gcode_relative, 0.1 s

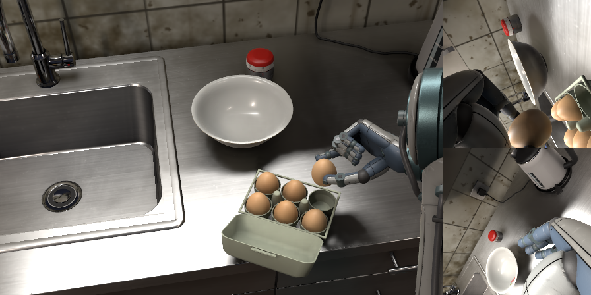R 460 47 409, 48 84 -23, 58 -51 -64, 93, tips 15 -10 122, 21 103 119, 4 105 123, -13 105 119, -28 101 98. L 504 188 118, 1 93 -37, -100 0 -2, 13, tips 15 -23 122, 15 -68 123, 7 -33 70, -8 -28 64, -17 -31 56. Camera -69 433 802, 68 -9 -72, -15 -99 -3

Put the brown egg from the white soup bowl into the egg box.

T2 G91 G1 X-1.1 Y-1.4 Z-8.8 A0.6 B-0.1 C0.0 S0.4
